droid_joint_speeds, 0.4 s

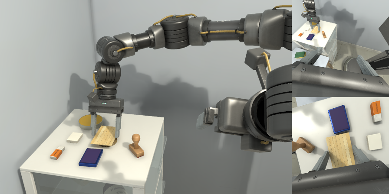R joints 82 43 -92 60 -69 14 -143, 627 -394 34, 11 30 -95, 94 -33 0, 73. L joints 90 37 -71 131 -53 10 -93, 389 20 284, -7 -77 -63, -97 21 -14, 110. Torso joints 787. Camera 611 410 550, -14 -89 -43, -99 16 -1

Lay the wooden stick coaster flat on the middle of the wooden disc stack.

[-0.04, -0.01, -0.01, -0.02, 0.04, 0.00, -0.01, 0.41, 0.00, 0.00, 0.00, 0.00, 0.00, 0.00, 0.00, 0.00, 0.000]
